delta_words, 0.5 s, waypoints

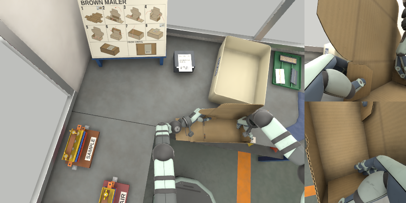R 472 943 163, 34 78 -52, -31 62 72, 81, tips 12 -8 104, 17 85 106, 3 87 105, -10 90 102. L 310 969 248, 93 35 -12, -27 44 -85, 1, tips 16 -35 102, 19 -52 106, 3 -45 104, -9 -39 100. Base. Camera 1827, 0 94 33, 100 0 0

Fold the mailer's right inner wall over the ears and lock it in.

R right 2 down 5 away 2 tipaway 1 cw 3 close 1t500501500i500501500m500500500r498498500 L left 1 down 7 near 2 cw 1 tipleft 1 close 1t492475484i497525488m501510494r500501500 B500500500
